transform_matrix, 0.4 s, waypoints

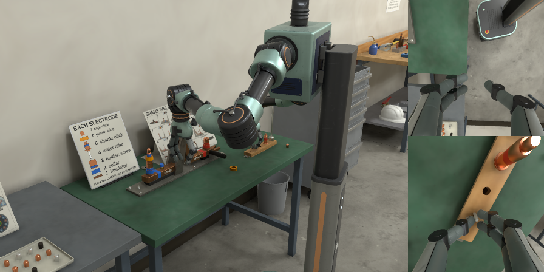R 368 -481 45, -15 -4 -99, -96 -25 15, 3, tips 0 -10 145, 12 10 147, -12 9 147. L 343 363 315, -1 -2 -100, -97 25 1, 29, tips 0 24 145, 12 -22 146, -12 -22 146. Base. Camera -341 1586 940, 41 -84 -36, -90 -44 -1
right matrix: 0.255 -0.956 -0.145 0.368 -0.967 -0.252 -0.038 -0.481 0.000 0.150 -0.989 0.045; gripper: 0.003; thumb: 0.000 -0.010 0.145; index: 0.012 0.010 0.147; middle: -0.012 0.009 0.147
left matrix: -0.252 -0.968 -0.013 0.343 -0.968 0.252 -0.020 0.363 0.023 0.007 -1.000 0.315; gripper: 0.029; thumb: 0.000 0.024 0.145; index: 0.012 -0.022 0.146; middle: -0.012 -0.022 0.146
base: 0.000 0.000 0.000

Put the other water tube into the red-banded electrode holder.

right matrix: 0.255 -0.956 -0.143 0.369 -0.967 -0.252 -0.038 -0.481 0.000 0.148 -0.989 0.057; gripper: 0.000; thumb: 0.000 -0.006 0.144; index: 0.012 0.006 0.146; middle: -0.012 0.005 0.146
left matrix: -0.252 -0.968 -0.014 0.344 -0.968 0.252 -0.021 0.363 0.024 0.008 -1.000 0.315; index: 0.012 -0.023 0.146
